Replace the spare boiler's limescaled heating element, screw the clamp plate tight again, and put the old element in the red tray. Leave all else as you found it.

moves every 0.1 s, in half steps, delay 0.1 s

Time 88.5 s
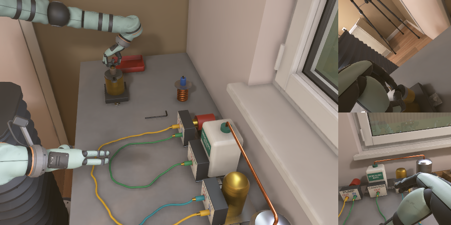C539 R452629363521561576597498475080t513490603i518589604m503590605e362625295 L439662520500600500592500539000t515470590i515451591m505463562e395598508

Lt501490495i502511494
Lt501489494i503512493m500500497
Li503513493
Lt501488493m500500497
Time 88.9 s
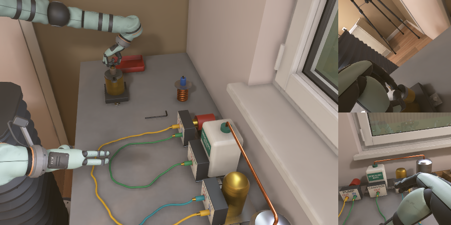C539 R452629362521561576597498475080t513490603i518589604m503590605e362625295 L439661520499600500592500539000t515469590i515452591m505463559e395598508

Lt501487493i503514492
hold
L499500502500478500500t501487492i503514491m500500498
L499500502500432500500
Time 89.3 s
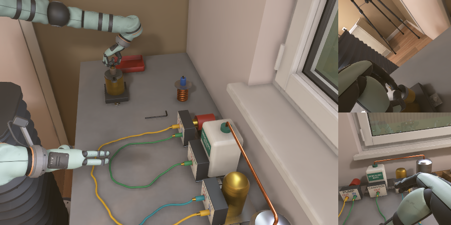C539 R452629362521561576597498475080t513490603i518589604m503590605e362625295 L439661520499600500592500539000t515469590i515452592m506463556e395598508

L499500502501396498500
L498500503501382498500m500499498
L498500503498380499500
L498500503498380499500
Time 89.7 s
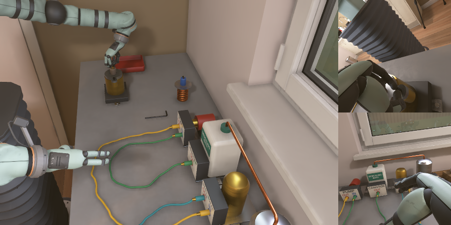C539 R453629362521561576597498475080t513490603i518589604m503590605e362625295 L439661521500600501557500582000t515469590i515452592m506463554e388599514

L496500502500380500500
L496500502500382500500e381510544
L496500502500382497500
L494500501500380497500
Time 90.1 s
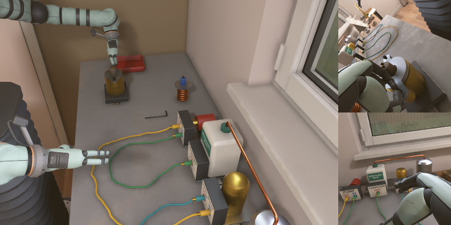C539 R452629363521561576597498475080t513490603i518589604m503590605e362625295 L439661521499600500472499596000t515469590i516452591m506462553e365603525

L494500501501382498500
L494500498500388497500e438484514
L495500494500392497500e452524492
L495500494498392499500e468562469
